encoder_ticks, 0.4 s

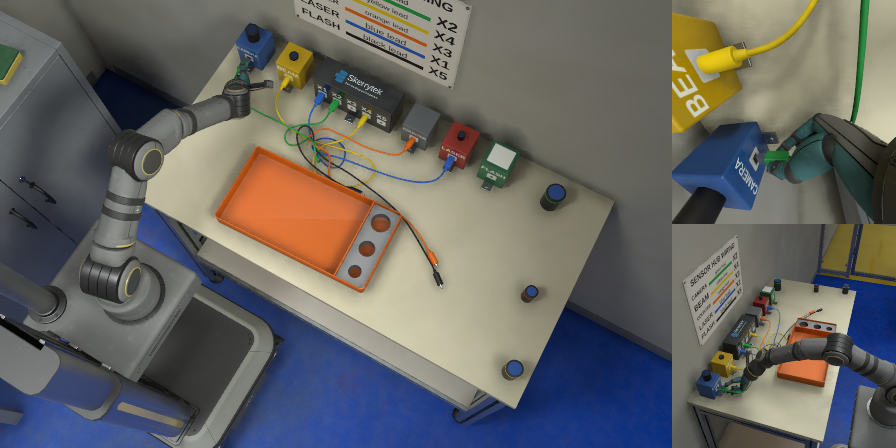R joints -13 51 -19 79 84 39 93, 688 99 40, 83 54 -12, -18 7 -98, 4, tips 13 26 105, 13 49 105, 6 37 53. Torso joints 531. Base. Camera -31 -655 1619, 28 20 -94, 50 -87 -3
1902,2631,1835,2949,2998,2489,3102,4,13,26,105,13,49,105,6,37,53,531,0,0,2048

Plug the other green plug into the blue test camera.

1899,2656,1823,2908,2990,2498,3130,0,14,37,102,15,39,102,6,38,53,531,0,0,2048
